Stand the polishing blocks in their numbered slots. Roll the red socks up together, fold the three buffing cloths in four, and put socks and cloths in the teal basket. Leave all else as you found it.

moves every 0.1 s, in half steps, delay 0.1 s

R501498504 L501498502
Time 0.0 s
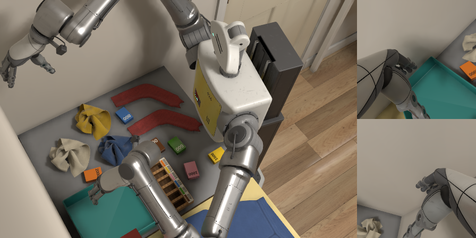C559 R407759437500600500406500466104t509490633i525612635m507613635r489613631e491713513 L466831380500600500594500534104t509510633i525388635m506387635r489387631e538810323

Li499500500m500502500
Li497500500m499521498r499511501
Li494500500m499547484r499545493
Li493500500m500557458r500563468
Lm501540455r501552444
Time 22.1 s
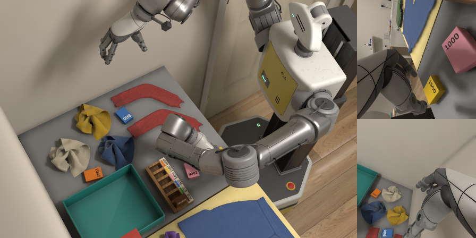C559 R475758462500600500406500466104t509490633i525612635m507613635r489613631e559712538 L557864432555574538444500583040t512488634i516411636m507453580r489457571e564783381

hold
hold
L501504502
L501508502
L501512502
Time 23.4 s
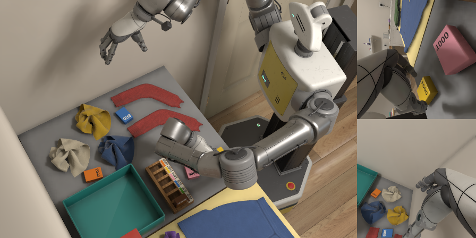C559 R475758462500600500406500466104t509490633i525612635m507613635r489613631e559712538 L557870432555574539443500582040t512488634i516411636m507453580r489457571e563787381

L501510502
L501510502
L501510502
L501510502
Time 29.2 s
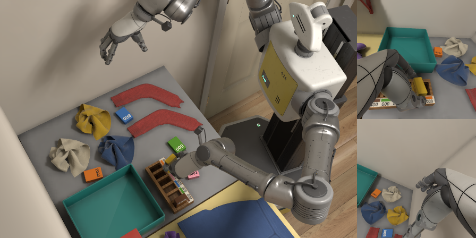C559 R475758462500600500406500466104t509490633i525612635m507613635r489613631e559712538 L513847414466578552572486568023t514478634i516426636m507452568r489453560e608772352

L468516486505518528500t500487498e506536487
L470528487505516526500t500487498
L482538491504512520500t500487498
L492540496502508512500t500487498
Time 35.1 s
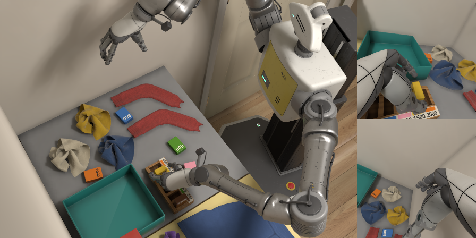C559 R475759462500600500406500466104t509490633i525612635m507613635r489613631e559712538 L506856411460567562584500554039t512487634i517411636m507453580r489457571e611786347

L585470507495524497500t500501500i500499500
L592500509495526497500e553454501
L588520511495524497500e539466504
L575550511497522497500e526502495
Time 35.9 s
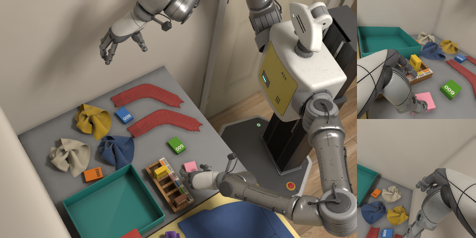C559 R475758462500600500406500466104t509490633i525612635m507613635r489613631e559713538 L534860413478572566595501531040t512488634i517410636m507453580r489457571e628779345

hold
L503500503
hold
hold
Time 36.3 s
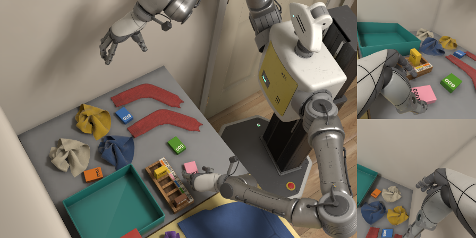C559 R475758462500600500406500466104t509490633i525612635m507613635r489613631e559713538 L537864414480572567596500529040t512488634i517410636m507453580r489457571e628781345

hold
L501500502
L501504504
L501510504
L501512502
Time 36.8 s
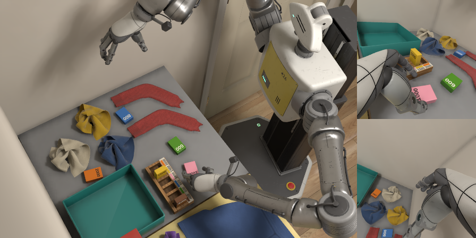C559 R475758462500600500406500466104t509490633i525612635m507613635r489613631e559713538 L537865413480572567596500529040t512488634i517410636m507453580r489457571e628781345

L500510500
L501510502
L501510504
L501510504
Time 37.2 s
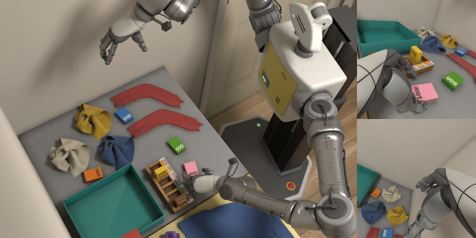C559 R475758462500600500406500466104t509490633i525612635m507613635r489613631e559713538 L537867413480572567596500529040t512488634i517410636m507453580r489457571e628784344

L499510503
L501512502
L501510502
L501510502
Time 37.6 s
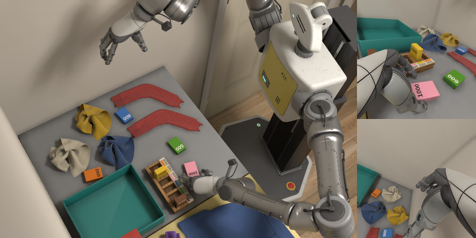C559 R475758462500600500406500466104t509490633i525612635m507613635r489613631e559713538 L537870413480572567596500529040t512488634i517410636m507453580r489457571e627786344

L501510502498500501500
L501510502
L501510502
L501510502
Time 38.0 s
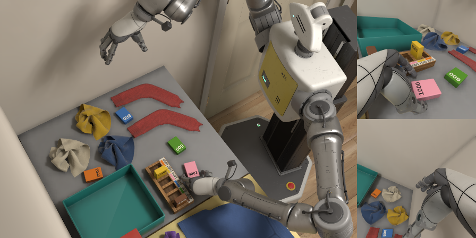C559 R475758462500600500406500466104t509490633i525612635m507613635r489613631e559713538 L536872413480572566596500529040t512488634i517410636m507453580r489457571e627789343

L501510502
L501510502
L501508502
hold
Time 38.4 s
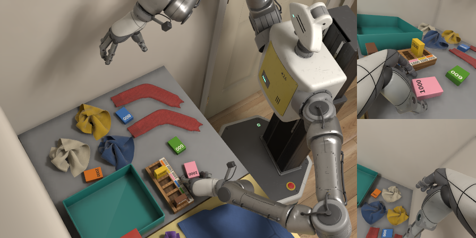C559 R475758462500600500406500466104t509490633i525612635m507613635r489613631e559713538 L536875413480572566596500529040t512488634i517410636m507453580r489457571e627791343

L501498502
Lt500501500
hold
hold
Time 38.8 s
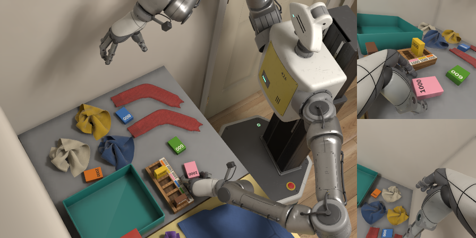C559 R475759462500600500406500466104t509490633i525612635m507613635r489613631e559713538 L536875413480572566596500529040t512488634i517410636m507453580r489457571e627791343

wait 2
Lt500499500i500502500
Lt501496500i500506500
Lt501492500i499509500
Lt502490500i500510500
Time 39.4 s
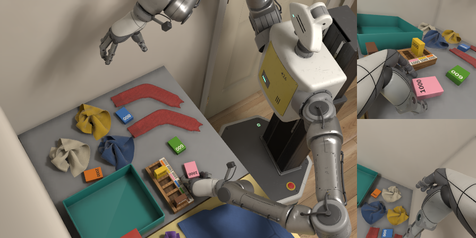C559 R475758462500600500406500466104t509490633i525612635m507613635r489613631e559713538 L536875413480572566596500529038t512487634i517413636m507453580r489457571e627791343

L501498504t501492500i500506500
Lt501493500i500506500
Lt499500500i500506499
Lt499495499i501512498m500500497r500500497
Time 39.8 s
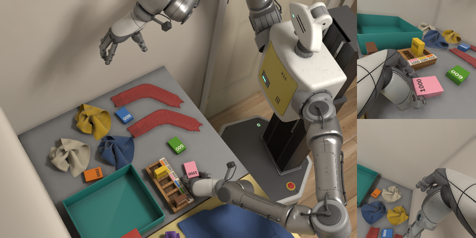C559 R475758462500600500406500466104t509490633i525612635m507613635r489613631e559713538 L536875413480572566596500529026t514479634i516421636m507453580r489457571e627791343

Lt500489497i502516496
Lt501487497i502513497m500500496r500500497
Lt501482497i502516497m500500497r500500497
Lt501483497m500500497r500500497
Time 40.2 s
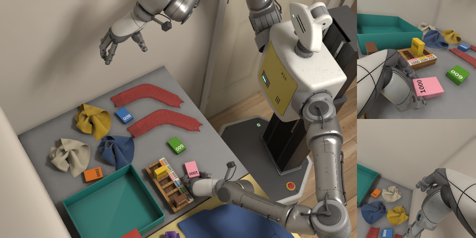C559 R475758462500600500406500466104t509490633i525612635m507613635r489613631e559713538 L536875413480572566596500529024t514479634i517425635m507453577r489457568e627791343

Lt501484497m500500497r500500497
Lt501485497i502515496m500500497r500499497
Lt501485497m500500497r500499497
L503490501497500499500t501485497m500500497r500499497
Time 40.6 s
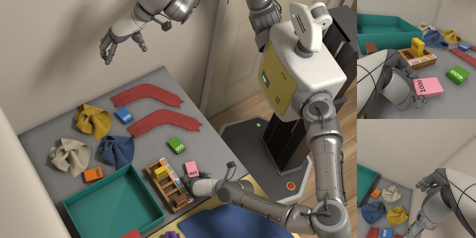C559 R475758462500600500406500466104t509490633i525612635m507613635r489613631e559713538 L536875413480572566596500529022t514478634i517426636m507453572r489456564e627791343

L503468503493500498500t501485497i501514496m500500497r500499498
L499444504487498494500t501485497m500499498
L496418506482496491500t501485497m500499498r500498499
L491412505475496489500t501485497m500499499
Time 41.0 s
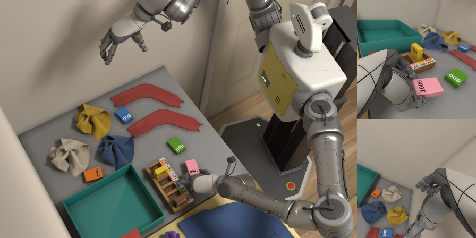C559 R475758461500600500406500466104t509490633i525612635m507613635r489613631e559713538 L536868413481576562595499530022t514478634i516426635m507452569r489455561e626785344

L487430504470496487500t501485497m500499499
L484456503467496484500t501485497e453426535
L480470503467496484500t501485497e443438536
L478474503467496484500t501485497
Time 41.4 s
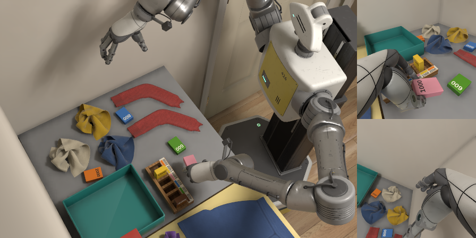C559 R475758462500600500406500466104t509490633i525612635m507613635r489613631e559713538 L534856413487589544594497533023t514478634i516426635m507451568r489453560e622767350

L478476503465494484500t501485497
L478476503465494484500t501485497
L476476504465494484500t501485497
L475478502465496484500t501485497
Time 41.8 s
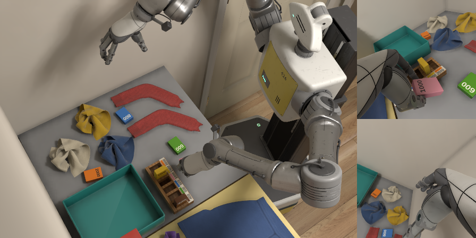C559 R475759462500600500406500466104t509490633i525612635m507613635r489613631e559712537 L530852412495597525593495537023t514478634i516426635m507451568r489453560e610757358

L475480502465496484500t500485497e432460561
L475484502467494484500t500485497e431462565
L475484502467494484500t500485497
L475488502465494484500t500485497
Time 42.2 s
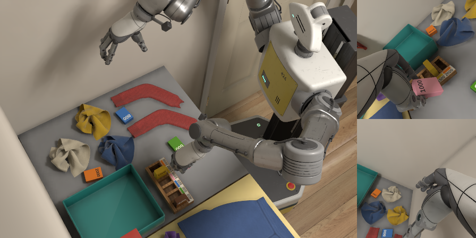C559 R475758462500600500406500466104t509490633i525612635m507613635r489613631e559713537 L524848411507600499590494543023t514478634i516427635m507451568r489453560e597748369

L473492501465496484500t500485497
L471496501465496484500t500485497
L470498499465494484500t500485497
L470500499466494486500t500485497
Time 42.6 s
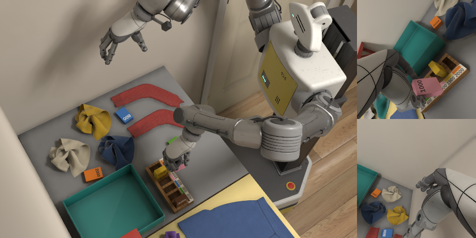C559 R475758462500600500406500466104t509490633i525612635m507613635r489613631e559713537 L519847409519595476588495547023t514478634i516427635m507451568r489453560e584744383

L470504499468496486500t500485497
L470506499467496484500t500485497
L472508499465494484500t500485497
L475514500466494486500t500485497
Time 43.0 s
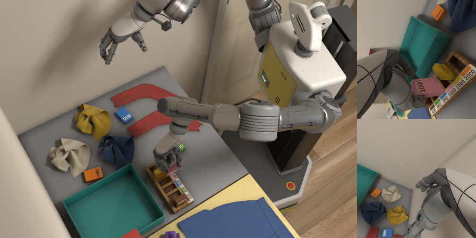C559 R475758462500600500406500466104t509490633i525612635m507613635r489613631e559713538 L514847408529586458586496551023t514478634i516427635m507451568r489453560e571746398

L475524500470496487500t500485497
L478532499475498489500t500485497
L489540498483498493500t500485497
L497536499t500485497
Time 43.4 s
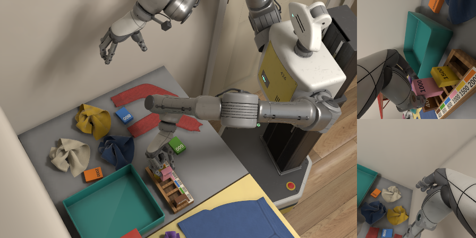C559 R475759462500600500406500466104t509490633i525612635m507613635r489613631e559713538 L508852407539571441584499555023t514478634i516427635m507451568r489453560e560754411

L502520499t500485497
Lt500485497
Lt500485497
L503498501t500485497
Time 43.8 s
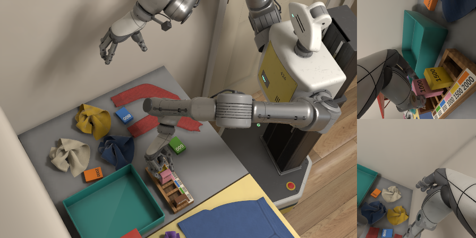C559 R475758462500600500406500466104t509490633i525612635m507613635r489613631e559713538 L508856407540569440583500555023t514478634i516427635m507451568r489453560e557758413

Lt500485497
Lt500485497
L502498499t500485497
L504498499t500485497
Lt500485497
Lt500485497
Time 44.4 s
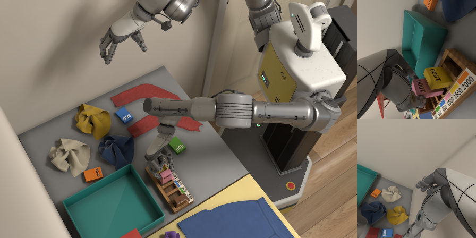C559 R475758462500600500406500466104t509490633i525612635m507613635r489613631e559713538 L508856407540569440583500555023t514478634i516427635m507451568r489453560e557758413

Lt500485497
Lt499485497
L500502500t499485497
L499504498t499485497
L502508499t499485497
L502510499t499485497
L502512499t499485497e492510509
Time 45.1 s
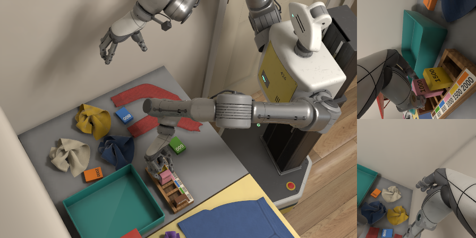C559 R475758462500600500406500466104t509490633i525612635m507613635r489613631e559713538 L508857407540569440583500555023t514478634i516427635m507451568r489453560e557759413

L502510499t499485497e492510509
L503510501t499485497
L503510501t499485497
L503512501t499485497
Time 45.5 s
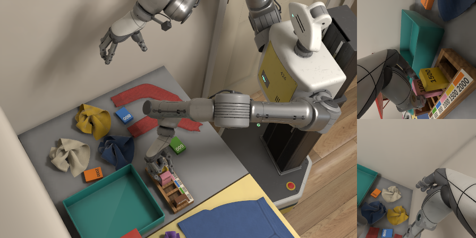C559 R475758462500600500406500466104t509490633i525612635m507613635r489613631e559713538 L508860407540569440583500555023t514478634i516427635m507451568r489453560e556760414

L503510501t499485497
L502510499t499485497
L502510499t499485497
L502510499t499485497
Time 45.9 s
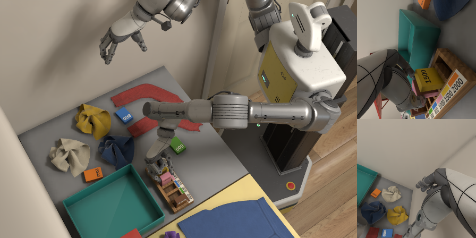C559 R475758462500600500406500466104t509490633i525612635m507613635r489613631e559713538 L508862407540569440583500555023t514478634i516427635m507451568r489453560e555762414

L503508501t499485497
L502498499t499485497
Lt499484497
L502498499t499484497
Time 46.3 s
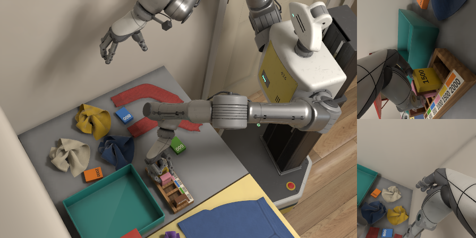C559 R475758462500600500406500466104t509490633i525612635m507613635r489613631e559713538 L508863407540569440583500555023t514478634i516427635m507451568r489453560e555762414

Lt499484497
Lt499484497
Lt499484497
Lt499491499i501508499
Lt500499500i500501500
Lt500501500i500499500
hold
Lt500500499i500500499
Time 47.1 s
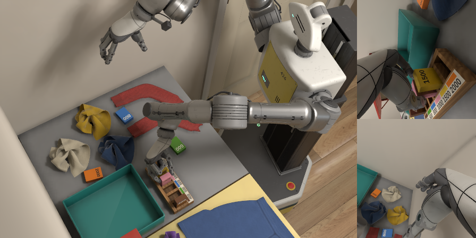C559 R475758462500600500406500466104t509490633i525612635m507613635r489613631e559713538 L508863407540569440583500555026t514480634i516424635m507451568r489453560e555762414

Lt500500499i500500499
Lt499503500i500497500
Lt499507500i501489500m500501505r500502505
Lt499510500i501486500m500502508
Lt499505500i500491500m500502508r500501506
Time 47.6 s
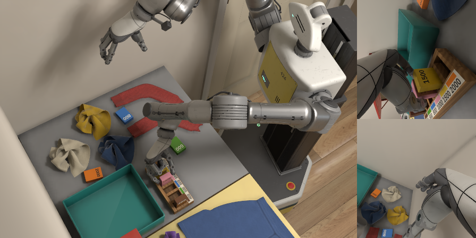C559 R475758462500600500406500466104t509490633i525612635m507613635r489613631e559713538 L508863407540569440583500555035t513486634i516416635m507452570r489455563e555762414

Lt500501500m500500506r500501506
Lt500498500i500501500m500500505r500501505
hold
hold
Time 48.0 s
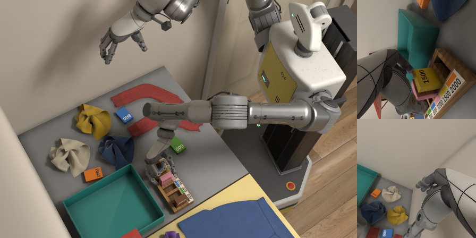C559 R475758462500600500406500466104t509490633i525612635m507613635r489613631e559713538 L508863407540569440583500555040t512488633i516411635m507453579r489456570e555762414

L502476499503500501500r500500501
L503454501506500504500
L507438508512500511500
L512438517517498513500
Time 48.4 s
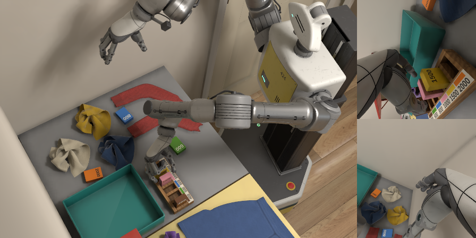C559 R475759462500600500406500466104t509490633i525612635m507613635r489613631e559713538 L508858407538572442584500555039t512488633i516411635m507453580r489456571e557759413

L515450518523498518500
L515472518527498518500
L515486518528498520500
L515490520528498520500
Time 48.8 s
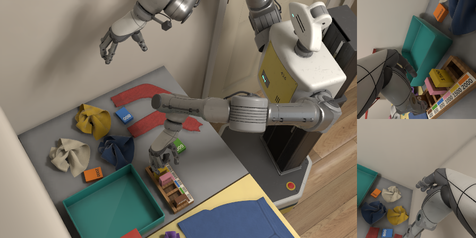C559 R475758462500600500406500466104t509490633i525612635m507613635r489613631e559713538 L510850411529585455583501556039t512488633i516411635m507453580r489456571e565749405

L518492523529498522500
L519492525530498521500
L519492525530498520500
L519494525530498520500
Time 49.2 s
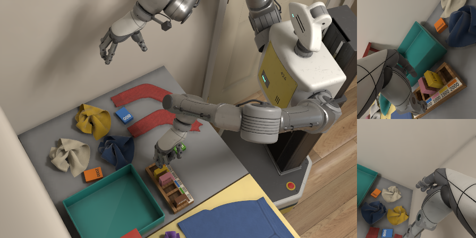C559 R475758462500600500406500466104t509490633i525612635m507613635r489613631e559713538 L513849417515595474582502557039t512488633i516411635m507453580r489456571e572746396

L519496525528498520500e530496464
L520496527529498522500
L520494527529498522500
L519496525530498520500
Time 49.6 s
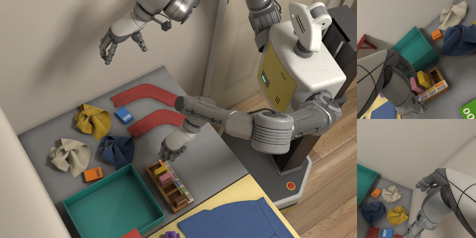C559 R475759462500600500406500466104t509490633i525612635m507613635r489613631e559713538 L515848422503600492581503559039t512488633i516411635m507453580r489456571e579745389

L518500523530498520500
L516504522529498522500i500499500
L516508522529498522500
L518512523528498520500
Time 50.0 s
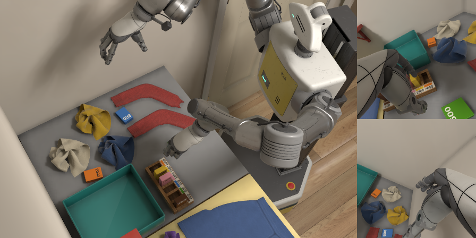C559 R475758462500600500406500466104t509490633i525612635m507613635r489613631e559713538 L518849428486598515580502560040t512488633i516411635m507453580r489456571e584747380

L519520525528498520500
L520530527529498522500e495550468
L520540527529498522500
L519544525529498522500
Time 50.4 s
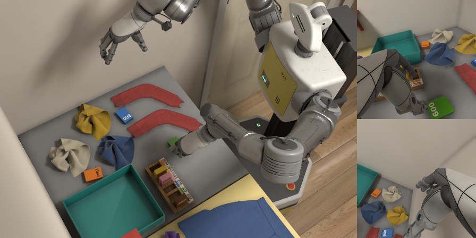C559 R475758462500600500406500466104t509490633i525612635m507613635r489613631e559713538 L521853434472590534579502562040t512488634i516411635m507453580r489456571e586755373

L517546526529498522500
L517544524528498520500
L513536521523500518500
L511524515517500513500
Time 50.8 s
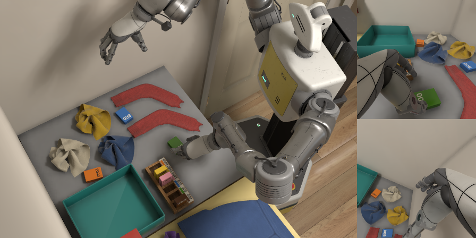C559 R475758462500600500406500466104t509490633i525612635m507613635r489613631e559713538 L524862439460577550578500563040t512488633i516411635m507453580r489456571e584772365

L508512510
hold
hold
hold
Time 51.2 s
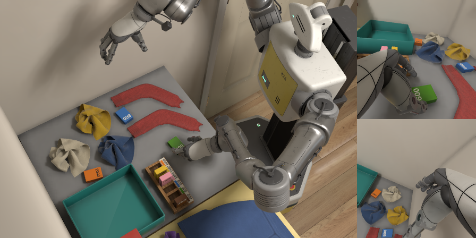C559 R475758462500600500406500466104t509490633i525612635m507613635r489613631e559713538 L525864441456572554578500563040t512488633i516411635m507453580r489456571e584780363

hold
L500502500
L501508502
L501510502
L501510502500498500500e492508503
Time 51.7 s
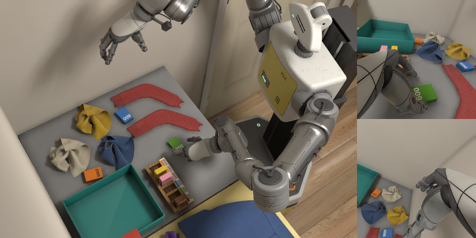C559 R475758462500600500406500466104t509490633i525612635m507613635r489613631e559713538 L525866441456572554578500563040t512488633i516411635m507453580r489456571e583781363

L502510499e494510502
L503512501e492508503
L501512502
L501510502
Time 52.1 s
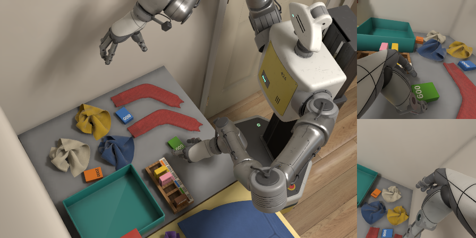C559 R475758462500600500406500466104t509490633i525612635m507613635r489613631e559713538 L525868441456572553577500564040t512488633i516411635m507453580r489456571e582783363

L501510502
L501510502
L501510502
L501510502
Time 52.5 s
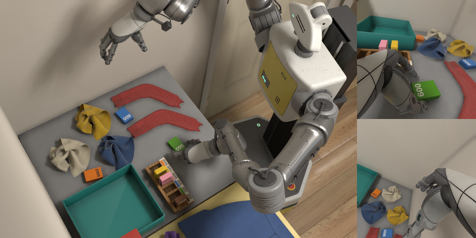C559 R475758462500600500406500466104t509490633i525612635m507613635r489613631e559713538 L525871441456572553577500564040t512488634i516411635m507453580r489456571e581785363

L503510501
L503510501e503524495
L501510502e510534486
L501510502e515542482
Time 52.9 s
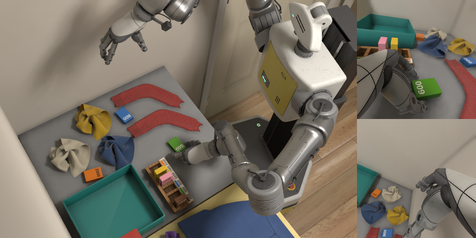C559 R475758462500600500406500466104t509490633i525612635m507613635r489613631e559713538 L525873441456572553577500564040t512488633i516411635m507453580r489456571e581788363

L501508502e513540487
Le509524490
L501500502
hold
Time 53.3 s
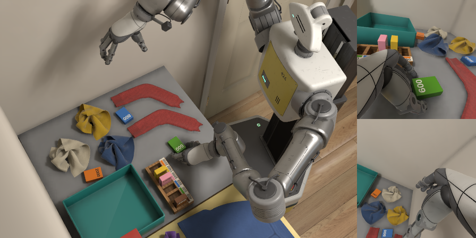C559 R475758462500600500406500466104t509490633i525612635m507613635r489613631e559713538 L524875441456572553577500564040t512488633i516411635m507453580r489456571e583795360

hold
L503498501500498500500t500499500i500504500
Lt501495501i500507501
Lt501492501i500510501
Lt501491500i500510500
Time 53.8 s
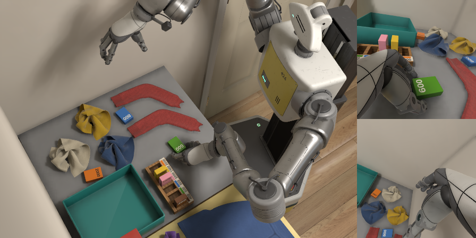C559 R475758462500600500406500466104t509490633i525612635m507613635r489613631e559713538 L525875441456572553577500564036t513486634i516414635m507453580r489456571e584795360

Lt501493500i500505500
Lt500498500
Lt499500500i500507499r500500499
Lt500494498i502513497m500500497r500500497
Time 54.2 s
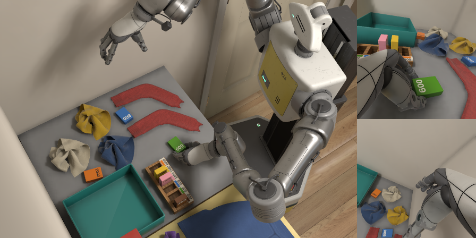C559 R475758462500600500406500466104t509490633i525612635m507613635r489613631e559713538 L525875441456572553577500564026t514480634i516421636m507453580r489456571e584795360

Lt500488497i502517496
Lt501486497i502513497m500500496r500500497
Lt501483497i501514497m500500497r500500497
Lt501484497i501514497m500500497r500500497
